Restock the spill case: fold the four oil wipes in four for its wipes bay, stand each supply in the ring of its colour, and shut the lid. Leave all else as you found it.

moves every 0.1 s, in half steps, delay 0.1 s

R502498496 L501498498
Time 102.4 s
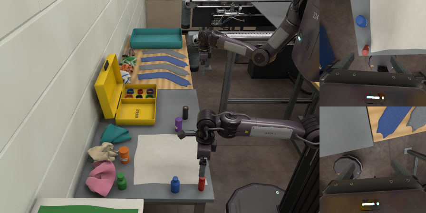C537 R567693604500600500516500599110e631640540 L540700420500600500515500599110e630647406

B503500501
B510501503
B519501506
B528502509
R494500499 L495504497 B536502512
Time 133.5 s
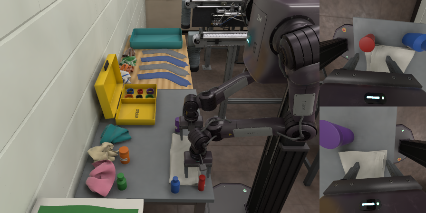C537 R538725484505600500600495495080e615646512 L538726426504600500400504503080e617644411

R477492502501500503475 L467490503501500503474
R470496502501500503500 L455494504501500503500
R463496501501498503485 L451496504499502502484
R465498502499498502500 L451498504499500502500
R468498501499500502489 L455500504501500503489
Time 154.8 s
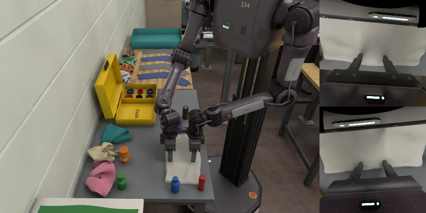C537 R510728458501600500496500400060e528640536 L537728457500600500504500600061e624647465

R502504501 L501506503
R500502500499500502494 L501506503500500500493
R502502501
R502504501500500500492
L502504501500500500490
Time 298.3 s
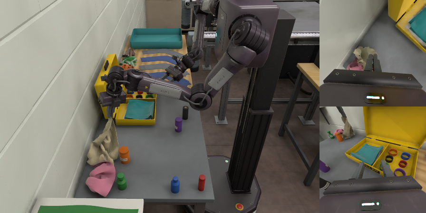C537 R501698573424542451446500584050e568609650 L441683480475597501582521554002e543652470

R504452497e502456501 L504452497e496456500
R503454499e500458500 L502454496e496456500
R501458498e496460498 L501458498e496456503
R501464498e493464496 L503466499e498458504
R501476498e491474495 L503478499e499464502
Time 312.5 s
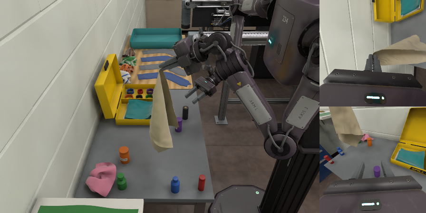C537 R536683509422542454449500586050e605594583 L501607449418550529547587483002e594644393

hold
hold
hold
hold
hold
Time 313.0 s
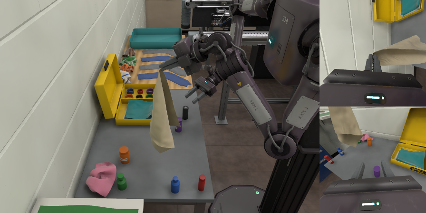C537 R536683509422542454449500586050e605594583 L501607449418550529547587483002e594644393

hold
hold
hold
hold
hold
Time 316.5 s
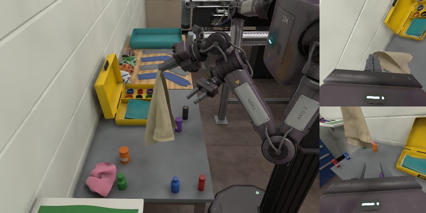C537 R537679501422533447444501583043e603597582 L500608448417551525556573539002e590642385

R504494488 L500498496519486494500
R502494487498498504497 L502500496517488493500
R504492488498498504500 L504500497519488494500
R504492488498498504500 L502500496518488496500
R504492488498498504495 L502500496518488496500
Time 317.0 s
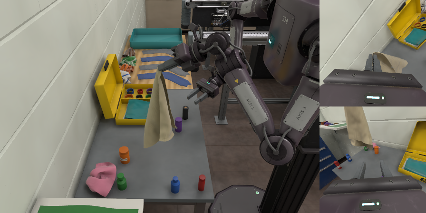C537 R537677499422529445443500582043e602598581 L500608448417551523554561558002e587640383

R504494488498498504500 L500498496516488495500
R504494488498498504500 L502500496517488493500
R504494488498498504500 L502500496519488494500
R504492488498496504500 L502498496519486494500
R504492488498496504500 L502498496518486496500
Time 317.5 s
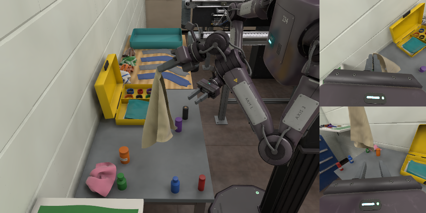C537 R538676496422525443441500581038e602599580 L499608447418552522549547573002e586640382

R503494490498498504497 L502500496516488495500
R503494490498498504500 L502500496516490495500
R503494490498498504500 L502498496513490496500
R504496493 L504500497511492497500
R503496495 L504500497508496497500
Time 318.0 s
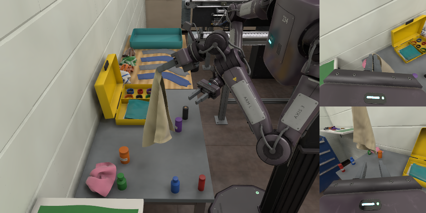C537 R538674494423522441439500579036e601600580 L499608447418553521543533584002e583638381

hold
hold
hold
hold
hold
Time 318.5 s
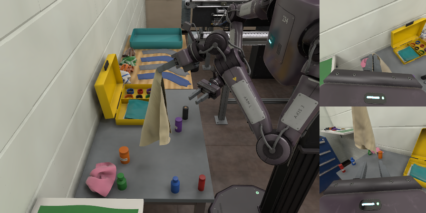C537 R538674493423521440439500579035e601601580 L499608447418553521541529586002e584638381

hold
hold
hold
hold
hold
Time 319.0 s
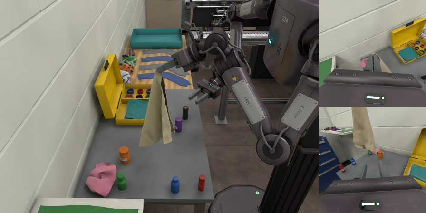C537 R538674493423521440439500579035e601600580 L499609447418553521541529586002e584638381

hold
hold
hold
hold
hold
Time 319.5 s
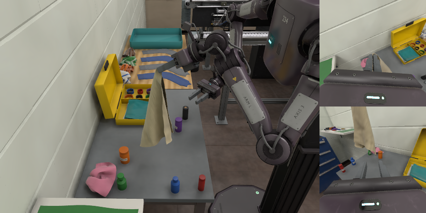C537 R538674493423521440439500579035e601600580 L499609447418553521541529586002e584638381

hold
hold
hold
hold
hold
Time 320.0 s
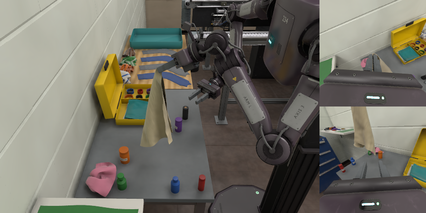C537 R538674493423521440439500579035e601600580 L499609447418553521541529586002e584638381

hold
hold
hold
hold
hold
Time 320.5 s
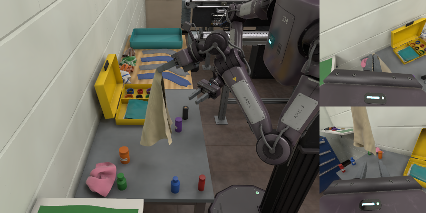C537 R538674493423521440439500579035e601600580 L499609447418553521541529586002e584638381

hold
hold
hold
hold
hold
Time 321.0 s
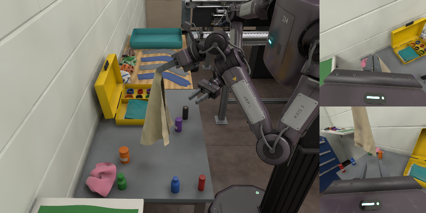C537 R538674493423521440439500579035e601600580 L499609447418553521541529586002e584638381

hold
hold
hold
hold
hold
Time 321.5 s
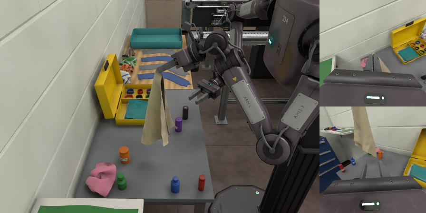C537 R538674493423521440439500579035e601600580 L499609447418553521541529586002e584638381

hold
hold
hold
hold
hold
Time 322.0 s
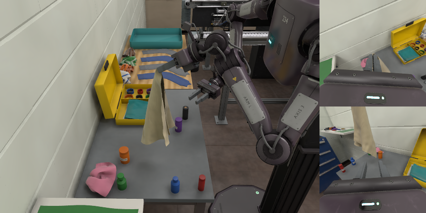C537 R538674493423521440439500579035e601600580 L499609447418553521541529586002e584638381

hold
hold
hold
hold
hold
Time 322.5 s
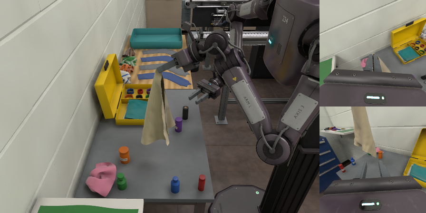C537 R538674493423521440439500579035e601600580 L499609447418553521541529586002e584638381

hold
hold
hold
hold
hold
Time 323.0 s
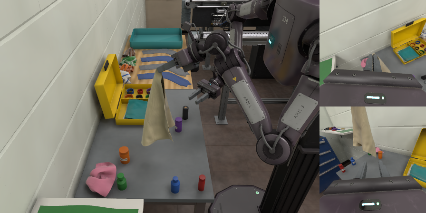C537 R538674493423521440439500579035e601600580 L499609447418553521541529586002e584638381

hold
hold
hold
hold
hold
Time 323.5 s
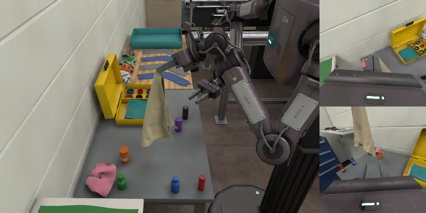C537 R538674493423521440439500579035e601600580 L499609447418553521541529586002e584638381

hold
hold
hold
hold
hold
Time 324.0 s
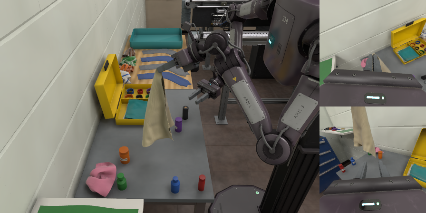C537 R538674493423521440439500579035e601600580 L499609447418553521541529586002e584638381

hold
hold
hold
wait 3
L501498498495502502500
L501498498489506503500
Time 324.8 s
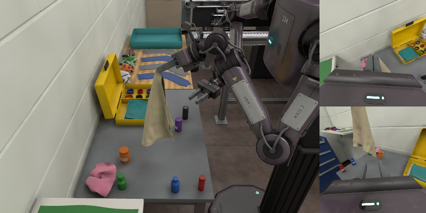C537 R538674493423521440439500579035e601600580 L499609447418553521541529586002e584638381

L504498497484510505500
L504498497479514505500
L504498497477516506500
L504500497478514507500
L504498497478514507500
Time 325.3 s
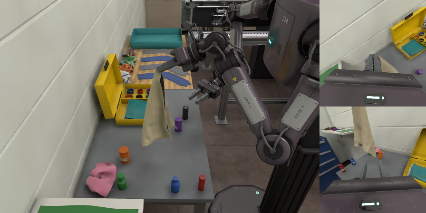C537 R538674493423521440439500579035e601600580 L499608447418553521548545575002e584639382

L504498497477516506500
L503498499477516506500
L501498498477514506500
L502498496477514506500
L502498496478514507500
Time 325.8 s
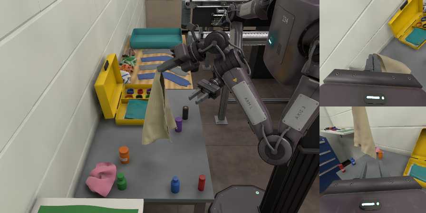C537 R538674493423521440439500579035e601600580 L499608447418553521554561558002e585639382

L504498497478514507500
L504498497477514506500
L504498497477516506500
L502498496477516506500
L503500499478514507500
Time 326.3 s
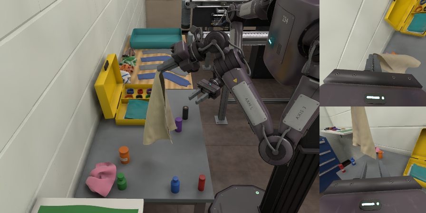C537 R538674493423521440439500579035e601600580 L499608447418553521557576532002e586640383

L503500499478514507500
L502498496478514504500
L504498497478514504500
L503500499477516506500
L502498496477516506500
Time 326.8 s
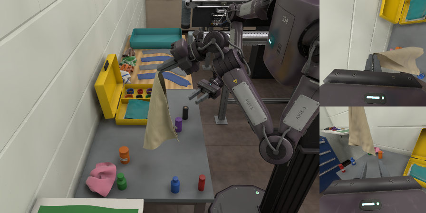C537 R538674493423521440439500579035e601600580 L499608447418553521555583507002e587640384

L504498497478514507500
L504498497478514507500
L502498496477516506500
L503498499477516506500
L503500499477514506500
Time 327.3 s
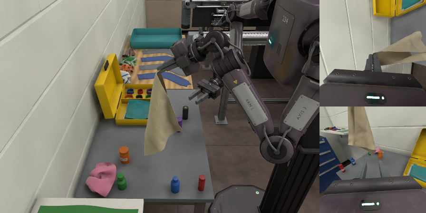C537 R538674493423521440439500579035e601600580 L499608447418553522549585480002e588641386

L502498496478514507500
L502498496479514505500
L504498497478514504500
L504500497477514506500
L504500497477516506500
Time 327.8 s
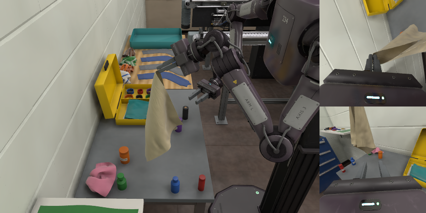C537 R538674493423521440439500579035e601600580 L499608447418553521540580456002e588642388

L504498497477516506500
L504498497478514507500
L502498496478514507500
L502498496477516506500
L503500499478514504500
